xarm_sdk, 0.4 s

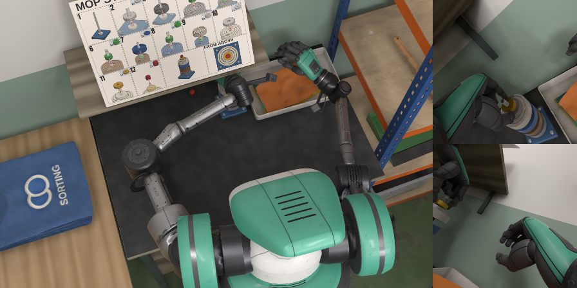R 710 -119 134, 62 71 -34, 27 21 94, 20, tips 15 29 124, 21 64 125, 4 65 125, -12 64 122, -28 67 109. L 629 57 170, 22 4 -98, -95 -24 -22, 18, tips 16 -23 124, 15 -67 126, 7 -44 69, -10 -41 63, -22 -41 56. Base. Camera -278 143 1709, 41 -1 -91, -12 -99 -4
right.set_servo_cartesian([710.0, -119.1, 134.3, 109.8, -3.6, 137.9])
right.set_gripper_position(179)
right.move_thumb(14.9, 29.2, 124.4)
right.move_index(21.2, 64.1, 125.3)
right.move_middle(4.1, 64.6, 125.1)
right.move_ring(-12.2, 64.3, 121.6)
right.move_little(-27.7, 67.2, 109.2)
left.set_servo_cartesian([628.9, 57.0, 170.3, -167.3, -0.7, -76.2])
left.set_gripper_position(156)
left.move_thumb(15.8, -23.3, 124.1)
left.move_index(14.6, -67.5, 125.6)
left.move_middle(6.6, -44.3, 69.4)
left.move_ring(-9.9, -41.1, 62.8)
left.move_little(-21.7, -40.7, 56.2)
base.move(0.0, 0.0, 0.0)

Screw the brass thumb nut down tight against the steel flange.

right.set_servo_cartesian([710.3, -118.9, 134.0, 109.8, -3.6, 137.9])
right.move_thumb(14.9, 29.1, 124.8)
right.move_index(21.3, 64.3, 125.3)
right.move_middle(4.1, 64.7, 125.1)
right.move_ring(-12.2, 64.5, 121.7)
right.move_little(-27.7, 67.1, 109.2)
left.set_servo_cartesian([629.2, 57.4, 169.8, -167.3, -0.7, -76.2])
left.set_gripper_position(6)
left.move_thumb(7.2, -38.2, 121.5)
left.move_index(22.4, -53.9, 121.8)
left.move_middle(6.5, -44.5, 68.9)
left.move_ring(-9.9, -41.1, 63.0)
left.move_little(-20.9, -40.8, 55.4)
base.move(0.0, -0.1, 0.0)
